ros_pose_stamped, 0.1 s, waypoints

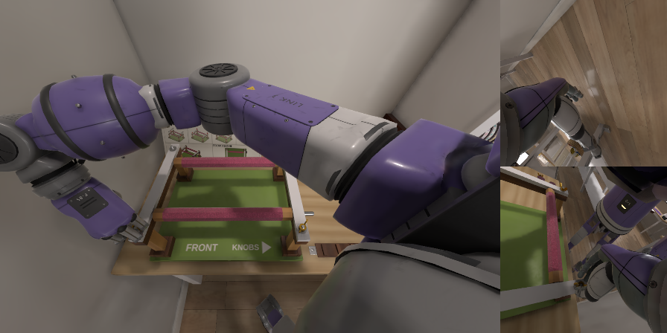R 413 55 965, 17 5 -98, -96 -21 -18, 17, tips 15 31 124, 24 63 125, 6 63 125, -10 40 66. L -195 247 483, -65 -65 -40, 31 -70 64, 96, tips 15 12 123, 21 -106 124, 4 -106 125, -13 -107 122. Base. Head -40 50. Camera 139 -49 1326, 49 -42 -76, -64 -76 0
right_pose: {position: {x: 0.4127, y: 0.0551, z: 0.9653}, orientation: {x: -0.777, y: 0.623, z: -0.053, w: 0.072}}
right_gripper: {position: 0.0172}
right_thumb: {thumb_x: 0.0151, thumb_y: 0.0306, thumb_z: 0.1243}
right_index: {index_x: 0.0236, index_y: 0.0625, index_z: 0.1250}
right_middle: {middle_x: 0.0059, middle_y: 0.0630, middle_z: 0.1251}
right_ring: {ring_x: -0.0099, ring_y: 0.0402, ring_z: 0.0660}
left_pose: {position: {x: -0.1952, y: 0.2470, z: 0.4829}, orientation: {x: 0.835, y: 0.006, z: -0.389, w: 0.388}}
left_gripper: {position: 0.0960}
left_thumb: {thumb_x: 0.0151, thumb_y: 0.0120, thumb_z: 0.1231}
left_index: {index_x: 0.0211, index_y: -0.1057, index_z: 0.1242}
left_middle: {middle_x: 0.0040, middle_y: -0.1062, middle_z: 0.1253}
left_ring: {ring_x: -0.0125, ring_y: -0.1069, ring_z: 0.1215}
base: {forward: 0.0000, left: 0.0000, turn_left: 0.000}
head: {pan: -0.700, tilt: 0.868}

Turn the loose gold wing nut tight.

right_pose: {position: {x: 0.4098, y: 0.0556, z: 0.9570}, orientation: {x: -0.494, y: 0.865, z: -0.079, w: 0.046}}
right_thumb: {thumb_x: 0.0162, thumb_y: 0.0320, thumb_z: 0.1237}
right_index: {index_x: 0.0236, index_y: 0.0624, index_z: 0.1250}
right_middle: {middle_x: 0.0064, middle_y: 0.0623, middle_z: 0.1254}
right_ring: {ring_x: -0.0099, ring_y: 0.0402, ring_z: 0.0659}
left_pose: {position: {x: -0.1962, y: 0.2461, z: 0.4841}, orientation: {x: 0.835, y: 0.006, z: -0.390, w: 0.387}}
base: {forward: 0.0001, left: 0.0000, turn_left: 0.000}
head: {pan: -0.684, tilt: 0.867}
